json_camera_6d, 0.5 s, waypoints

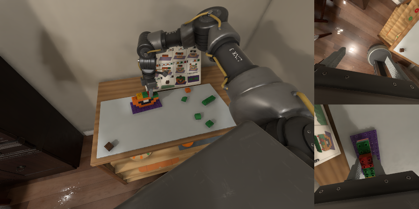R -42 -69 720, 0 64 77, 32 73 -61, 31. L -573 73 252, 0 64 77, 87 -38 32, 110. Base. Head -30 50. Camera 615, 0 -64 -77
{"right": {"position": [-0.042, -0.069, 0.720], "rotation": [0.948, -0.242, 0.206, 0.317, 0.730, -0.605], "gripper": 0.031}, "left": {"position": [-0.573, 0.073, 0.252], "rotation": [-0.501, -0.663, 0.557, 0.865, -0.384, 0.322], "gripper": 0.110}, "base": [0.000, 0.000, 0.000], "head": [-0.524, 0.873]}

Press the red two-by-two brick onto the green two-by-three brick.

{"right": {"position": [-0.042, -0.068, 0.721], "rotation": [0.948, -0.240, 0.208, 0.317, 0.724, -0.612], "gripper": 0.048}, "left": {"position": [-0.573, 0.073, 0.252], "rotation": [-0.501, -0.663, 0.557, 0.865, -0.384, 0.322], "gripper": 0.110}, "base": [0.000, 0.000, 0.000], "head": [-0.523, 0.873]}
